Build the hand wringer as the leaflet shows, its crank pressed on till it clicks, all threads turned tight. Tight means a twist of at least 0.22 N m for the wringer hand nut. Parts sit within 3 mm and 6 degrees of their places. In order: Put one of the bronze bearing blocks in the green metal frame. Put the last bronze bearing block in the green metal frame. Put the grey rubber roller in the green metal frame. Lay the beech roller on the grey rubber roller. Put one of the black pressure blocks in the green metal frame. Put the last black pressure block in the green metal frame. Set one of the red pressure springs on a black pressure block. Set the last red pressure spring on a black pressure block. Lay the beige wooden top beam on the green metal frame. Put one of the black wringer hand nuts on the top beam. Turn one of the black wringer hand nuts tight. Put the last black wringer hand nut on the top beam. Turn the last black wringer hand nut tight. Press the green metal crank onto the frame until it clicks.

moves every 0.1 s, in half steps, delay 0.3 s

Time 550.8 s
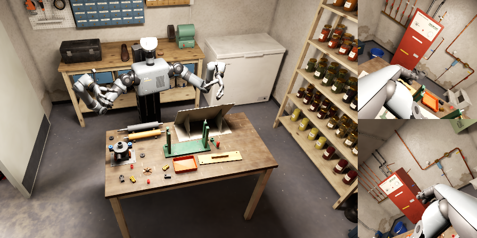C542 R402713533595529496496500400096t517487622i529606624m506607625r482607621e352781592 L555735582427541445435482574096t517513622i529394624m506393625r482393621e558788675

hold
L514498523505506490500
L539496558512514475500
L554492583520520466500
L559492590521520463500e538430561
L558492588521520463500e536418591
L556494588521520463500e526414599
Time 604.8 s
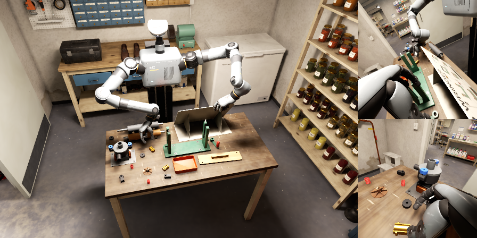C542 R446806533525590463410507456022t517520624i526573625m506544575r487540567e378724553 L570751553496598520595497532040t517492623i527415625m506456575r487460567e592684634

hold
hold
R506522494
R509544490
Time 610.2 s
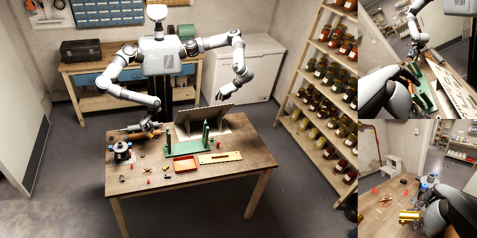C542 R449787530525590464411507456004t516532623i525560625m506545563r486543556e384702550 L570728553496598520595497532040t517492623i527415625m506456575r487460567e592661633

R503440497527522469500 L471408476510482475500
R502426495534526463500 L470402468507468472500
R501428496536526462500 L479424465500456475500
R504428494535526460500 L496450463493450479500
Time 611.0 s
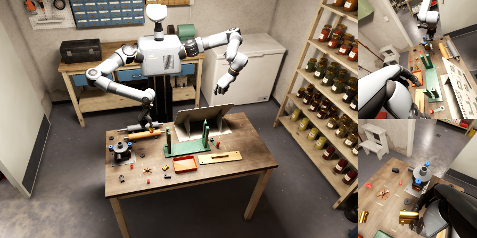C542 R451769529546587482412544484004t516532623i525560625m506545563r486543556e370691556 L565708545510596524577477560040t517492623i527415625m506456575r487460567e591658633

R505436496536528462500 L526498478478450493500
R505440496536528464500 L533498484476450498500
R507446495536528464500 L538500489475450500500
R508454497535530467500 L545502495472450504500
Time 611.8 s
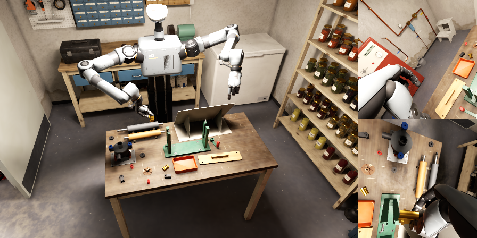C542 R455742528581558493451573547004t517532623i525560625m506545563r486543556e358685567 L578706535507600502511497599040t517492623i527415625m506456575r487460567e589657648

R506476500538532476500 L555502511465456510500e484502546
R509478501540532475500 L555500512463458511500
R511480500541532477500 L556502514463458511500
R509484501539532478500 L554502515462460511500
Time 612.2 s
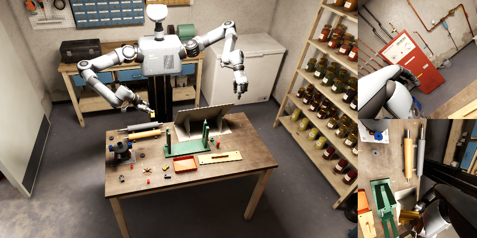C542 R457735527589544488480563575004t517532623i525560625m506545563r486543556e355688571 L588706535504598480477520595040t517492623i527415625m506456575r487460567e586656658

R509486501539532478500 L553502513462460511500
R509490501541532479500 L551502514462460511500
R508490499542532481500 L550502514462458511500
R509494501542532481500 L548502517461460509500
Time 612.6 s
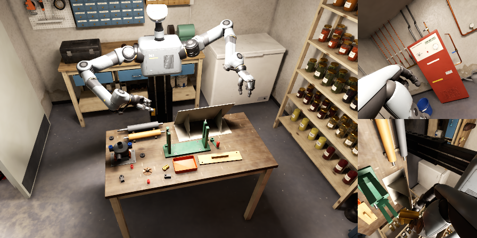C542 R459730527591534477509538592004t517532623i525560625m506545563r486543556e353690575 L600707537506590456448540575040t517492623i527415625m506456575r487460567e583658666

R509496501542532481500 L545502518460460506500
R511498500542532481500 L542502523459462504500
R511498500543532483500e491510522 L534502524462466501500
R509500501543532483500 L520500516476478498500
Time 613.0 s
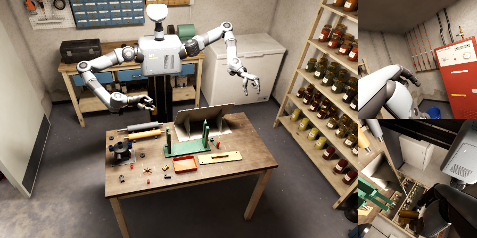C542 R461728526589531466535505594004t517532623i525560625m506545563r486543556e351694579 L611707540516575436426552543040t517492623i527415625m506456575r487460567e583662668

R509500501543532483500 L506500506
R509500501543532485500 L501500502498498501500
R509500501543532485500 L498500501
R511504500543532485500
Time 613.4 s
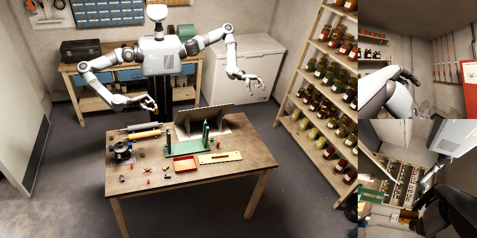C542 R463728526583534455554471579004t517532623i525560625m506545563r486543556e349697584 L619707544532558425419558510040t517492623i527415625m506456575r487460567e585664666

R511504500543532485500t506528488
R510504499542532485500
R510506499542532485500
R510506499544532487500
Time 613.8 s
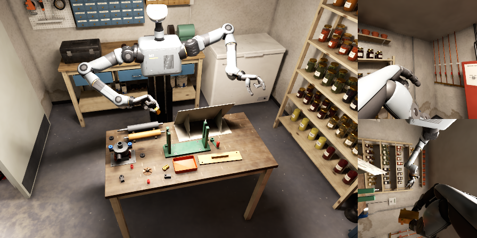C542 R464729525575541449565442549004t517532623i525560625m506545563r486543556e347702591 L619707544532557425419558509040t517492623i527415625m506456575r487460567e585664666

R510508499544534487500
R510508499543534489500
R510510499543532489500
R512512498545532489500
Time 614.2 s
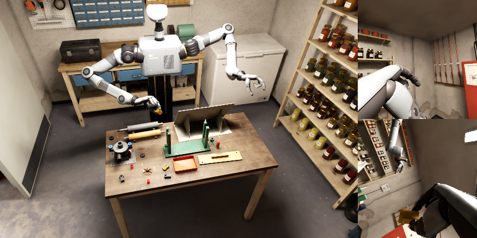C542 R466730525567552447566426512004t517532623i525560625m506545563r486543556e349714599 L619707544532557425419558509040t517492623i527415625m506456575r487460567e585664666

R511514496545534489500
R511516496545534490500
R509518497544532491500
R509520495546532492500
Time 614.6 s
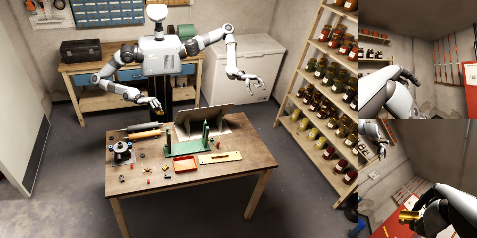C542 R468733524559564451558424471004t517532623i525560625m506545563r486543556e359733611 L619707544532557425419558509040t517492623i527415625m506456575r487460567e585664666

R511522494546532492500
R511524494546532492500
R509526495547532494500
R509526495547530494500
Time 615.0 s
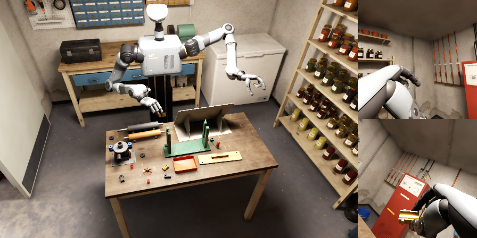C542 R470738524553575461541437434004t517532623i525560625m506545563r486543556e379749620 L619707544532557425419558509040t517492623i527415625m506456575r487460567e585664666

R509528495546530492500e551512471
R508528493544530493500e523504456
R508528493543530496500e511500447
R506530494543528496500e513498453
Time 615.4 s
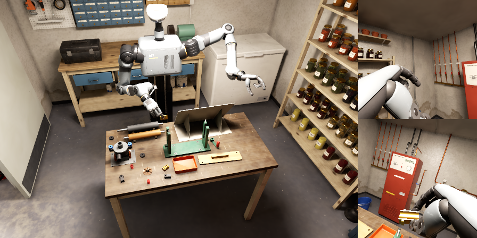C542 R472744523550584477520463409004t516532623i525560625m506545563r486543556e397756620 L619707544532557425419558509040t517492623i527415625m506456575r487460567e585664666

R504536494539526495500e507498459
R502542495526518495500e500500481
R502542499512508498500e499500503
R500526500504504501500e499500509
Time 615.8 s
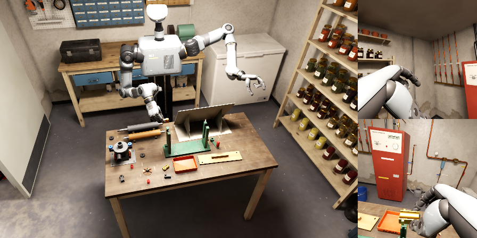C542 R474751523550586495498495400004t516532623i525560625m506545563r486543556e401756610 L619707544532557425419558509040t517492623i527415625m506456575r487460567e585664666

hold
R500500500500500500500
hold
R500502500
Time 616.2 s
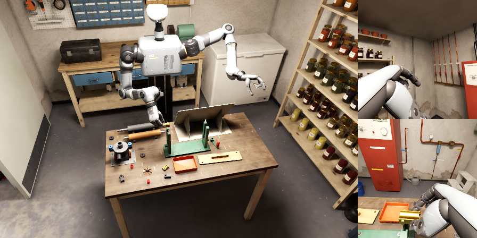C542 R475759522552586501489508401004t516532623i525560625m506545563r486543556e402756609 L619707544532557425419558509040t517492623i527415625m506456575r487460567e585664666

R500512500502498499500
R499522498504496501500
R501528496505496502500
R501526496505496502500
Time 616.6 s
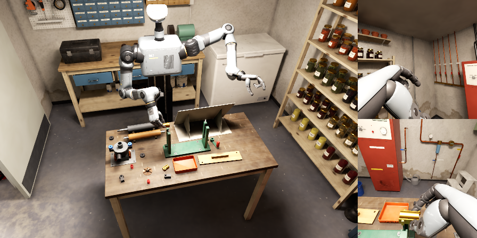C542 R475759522552586501489508401004t516532623i525560625m506545563r486543556e402756609 L619707544532557425419558509040t517492623i527415625m506456575r487460567e585664666

R501516497
R500504500
hold
hold
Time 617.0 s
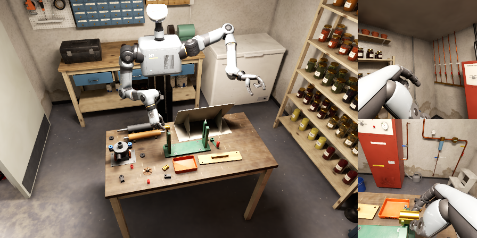C542 R475765522550586506492511401004t516532623i525560625m506545563r486543556e401756609 L619707544532557425419558509040t517492623i527415625m506456575r487460567e585664666

hold
hold
R499502498501500502500
R499504498499502503500
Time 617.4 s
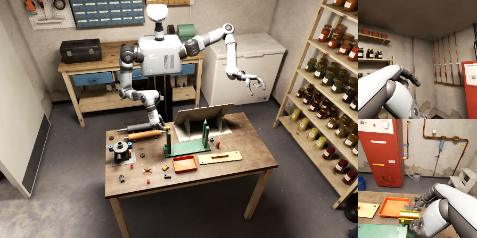C542 R475765522550586506492512401004t516532623i525560625m506545563r486543556e401756609 L619707544532557425419558509040t517492623i527415625m506456575r487460567e585664666

R499508498499502503500
R500512500
R500514500
R500512500
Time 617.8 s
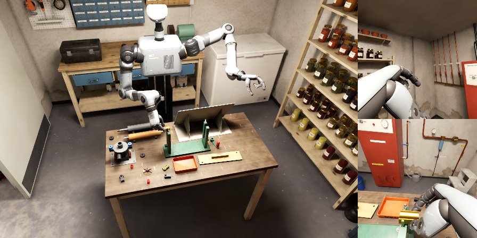C542 R475766521549587505491511401004t516532623i525560625m506545563r486543556e401756608 L619707544532557425419558509040t517492623i527415625m506456575r487460567e585664666

R500506500
hold
hold
R498522501
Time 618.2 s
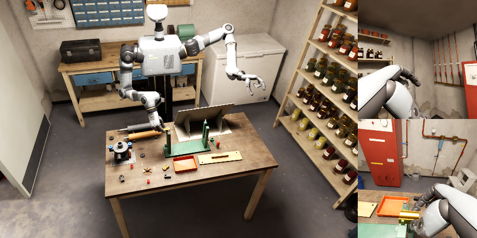C542 R475769521549587505491511401004t516532623i525560625m506545563r486543556e401756609 L619707544532557425419558509040t517492623i527415625m506456575r487460567e585664666

R498544501
R500554500
R500552500
R500552500
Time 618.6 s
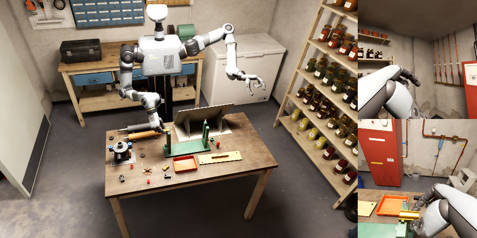C542 R475772521549587506491511401004t516532623i525560625m506545563r486543556e401756610 L619707544532557425419558509040t517492623i527415625m506456575r487460567e585664666

R500552500
R500552500
R498552501
R498552501
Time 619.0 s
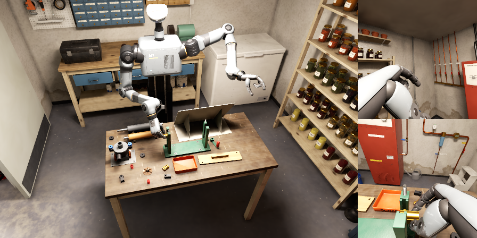C542 R475784521549587506491511401004t516532623i525560625m506545563r486543556e400756613 L619707544532557425419558509040t517492623i527415625m506456575r487460567e585664666

R500550500
R500540500
R500528500e495500498
R500520500e495500498
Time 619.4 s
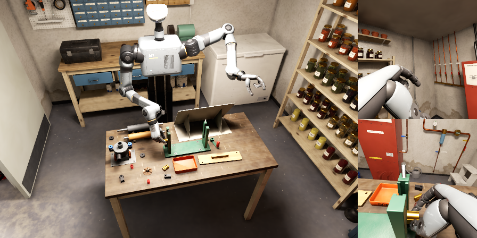C542 R475795521549587506491511401004t516532623i525560625m506545563r486543556e400756615 L619707544532557425419558509040t517492623i527415625m506456575r487460567e585664666

R500516500
R498510501
hold
hold
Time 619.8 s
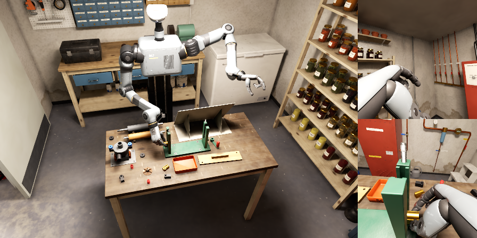C542 R475801521549587505491511401004t516532623i525560625m506545563r486543556e400756615 L619707544532557425419558509040t517492623i527415625m506456575r487460567e585664666

hold
Rt505521493i498478491
Rt502507498i499492497
Rt500499500i500501500
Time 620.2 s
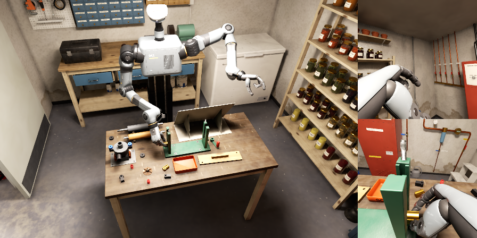C542 R475802521549587505491511401004t516532623i525560625m506545563r486543556e400756615 L619707544532557425419558509040t517492623i527415625m506456575r487460567e585664666

Rt500499500i500501500
R500504500t500499500i500502500
Rt500498500i500502500
Rt500495500i500505500m500500502r500499502
Rt501490500i501509500m500499506r500499505
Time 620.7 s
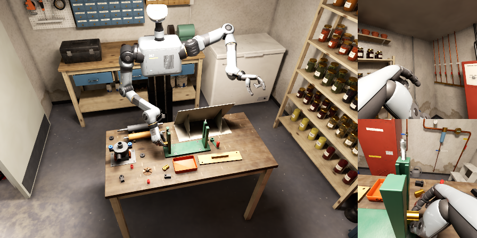C542 R475802521549587505491511401008t516530623i525562625m506545563r486543556e400756615 L619707544532557425419558509040t517492623i527415625m506456575r487460567e585664666

Rt501493500i501507500m500500506r500499505
Rm500500506r500499505
Rm500500506r500499505
Rr500499505
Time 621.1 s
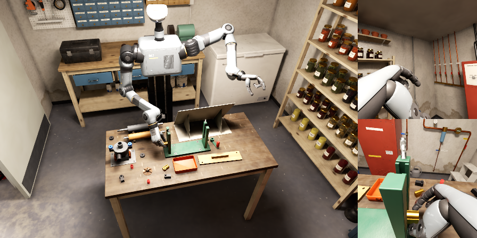C542 R475802521549587505491511401017t516523624i526569625m506544567r487542559e400756615 L619707544532557425419558509040t517492623i527415625m506456575r487460567e585664666

R498496501t500501500m500499503
R489476500t500501500
R478454499m500500501
R474442498
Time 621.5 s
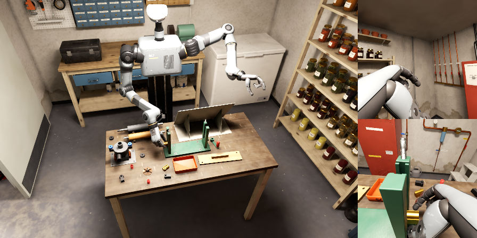C542 R475802521549587505491511401020t517521623i526571625m506544574r487541565e400756615 L619707544532557425419558509040t517492623i527415625m506456575r487460567e585664666

R476444498
R485466499
hold
hold
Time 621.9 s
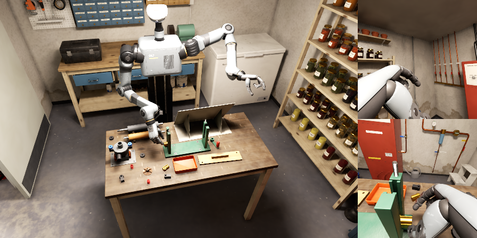C542 R471792521549587505491511401019t517522623i526571625m506544575r487541566e398756616 L619707544532557425419558509040t517492623i527415625m506456575r487460567e585664666

R502500499
hold
hold
R467470484
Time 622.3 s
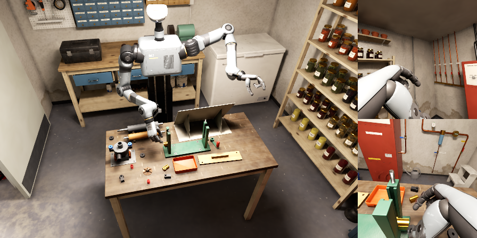C542 R470790521549587505491511401019t517522623i526571625m506544575r487541566e396755615 L619707544532557425419558509040t517492623i527415625m506456575r487460567e585664666

R436442467
R423428461
R424430463
R425430463e456480465
R431434465
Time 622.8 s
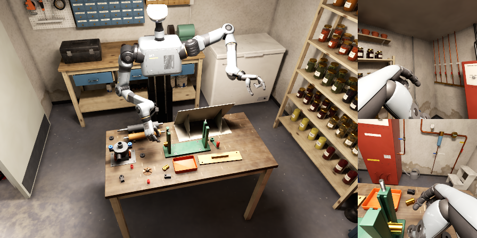C542 R464783517549587505491511401019t517522623i526571625m506544575r487541566e393754613 L619707544532557425419558509040t517492623i527415625m506456575r487460567e585664666

R456458477
R485484493
hold
hold
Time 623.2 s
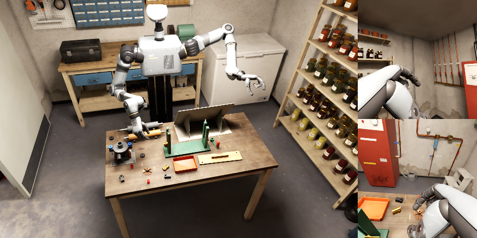C542 R448769509549587505491511401019t517522623i526571625m506544575r487541566e384751607 L619707544532557425419558509040t517492623i527415625m506456575r487460567e585664666

hold
hold
R500504500 L500504500e501508502
R500516500e500516500 L500516500e501520502
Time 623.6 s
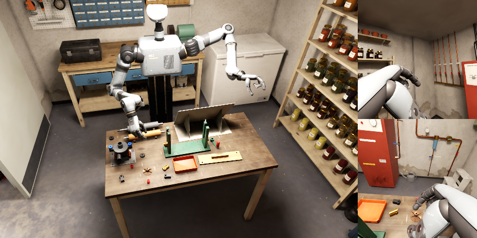C542 R446767508549587505491511401019t517522623i526571625m506544575r487541566e383750606 L619707544532557425419558509040t517492623i527415625m506456575r487460567e585664666

R500532500e500532500 L500530500e500534500
R500546500e500542500 L500544500e499540498
R500554500e501544504 L500554500e502542495
R500552500e501544504 L499552498e502542495
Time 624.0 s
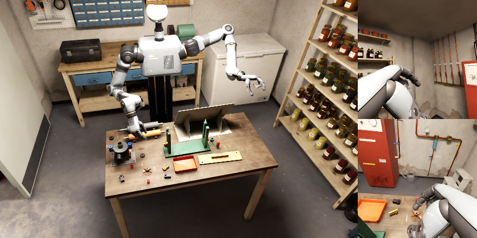C542 R446768508549587505491511401019t517522623i526571625m506544575r487541566e383751606 L619708544533557425419558509040t517492623i527415625m506456575r487460567e585666666

R500544500e500542500 L499544498e502542499
R500538500e499542498 L500538500e499542503
R500538500e499542498 L501538502e499542503
R500538500e501542497 L499538503e499544503
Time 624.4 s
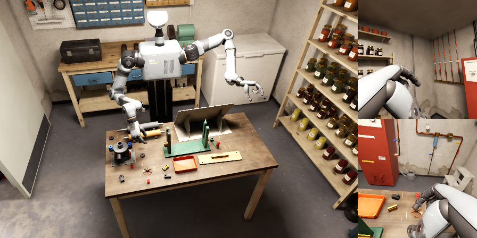C542 R446779508549587505491511401019t517522623i526571625m506544575r487541566e383760606 L619719544532557425419558509040t517492623i527415625m506456575r487460567e585675665

R500528500e501540496 L498528501e496544508
R500512500e499524496 L500512500
L500502500
hold
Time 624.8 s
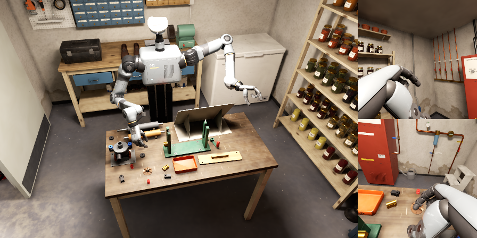C542 R446788508549587505491511401019t517522623i526571625m506544575r487541566e383770606 L619728544532557425419558509040t517492623i527415625m506456575r487460567e585684666

hold
hold
R547516488499484498500t500498500i500502500
R591528477499466498500
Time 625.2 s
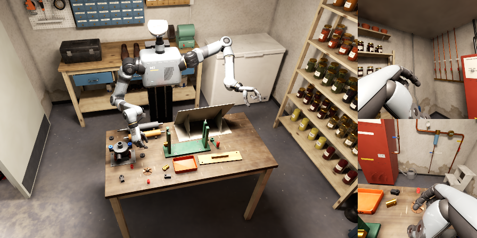C542 R446789508549587505491511401019t517522623i526571625m506544575r487541566e383773606 L619729544532557425419558509040t517492623i527415625m506456575r487460567e585687666

R610536468497460499500
R608540464496460501500
R599546455495458504500
R583550441493458509500
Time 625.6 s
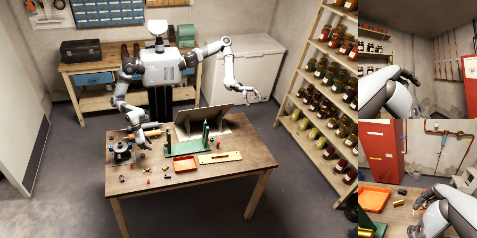C542 R455792506549587511503511401021t517521623i526573625m506544575r487541566e386772600 L619729545532557425419558509040t517492623i527415625m506456575r487460567e585687666

R550546419489466512500
R518534407486476513500
R503518435489488510500
R498504477495496504500
